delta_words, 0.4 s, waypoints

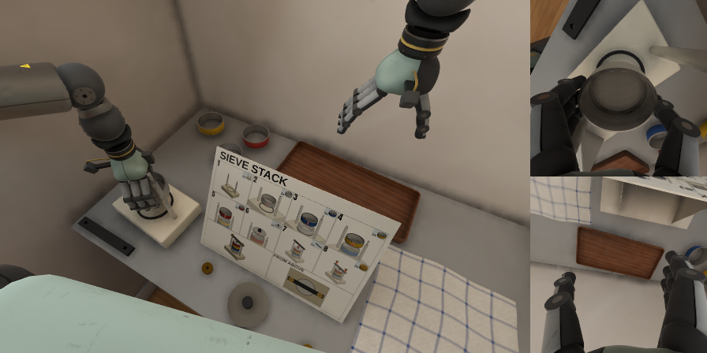R 230 329 377, 0 100 0, -97 0 24, 126, tips 0 -75 145, 23 74 147, 0 74 147, -23 74 147. L -318 558 383, 1 100 0, -19 0 98, 96, tips 0 56 145, 23 -53 147, 0 -57 146, -23 -53 147. Base. Camera 690, 0 80 60, 100 0 0

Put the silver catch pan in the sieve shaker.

R right 1 tipaway 0 L down 19 near 1 ccw 1 close 15t500484500i500508500m500514501r500507500 B500500500
